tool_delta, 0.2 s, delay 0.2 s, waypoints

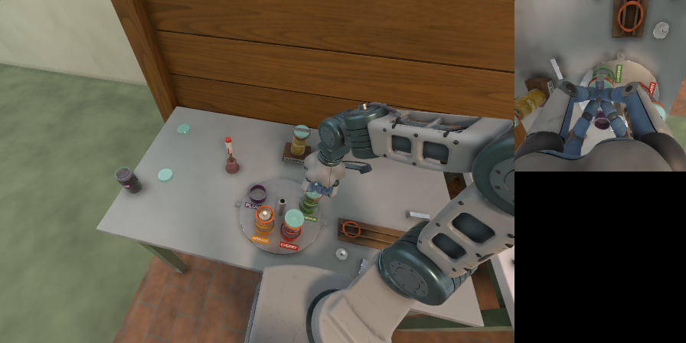R 181 607 370, 2 100 9, -84 7 -53, 11, tips 0 -16 156, 14 0 155, 0 14 155, -16 0 156. Base. Camera 757, 0 82 57, 100 0 0

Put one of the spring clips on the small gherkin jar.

R501501508500500500489t500507497i491500495m500491495r512500494 B500500500
